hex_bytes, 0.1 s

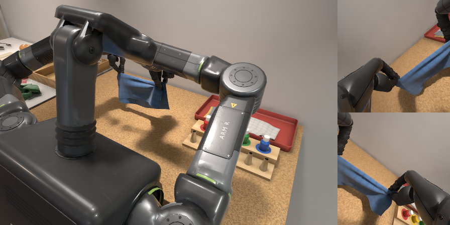R -19 399 772, 8 98 16, 47 -18 86, 0, tips 13 39 123, 24 49 125, 6 54 125, -10 43 56, -22 42 51. L -187 399 881, 11 99 14, -59 17 -79, 0, tips 15 -44 122, 25 -49 125, 5 -49 123, -10 -43 56, -22 -42 51. Base. Camera 1380, 2 56 83, 100 -3 0

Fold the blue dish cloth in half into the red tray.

7D285180A7F37F9801FFF8008008008008008008008008008008008008008008008217AD80E800800800FFF800800800800800800800800800800800800800800800800800800
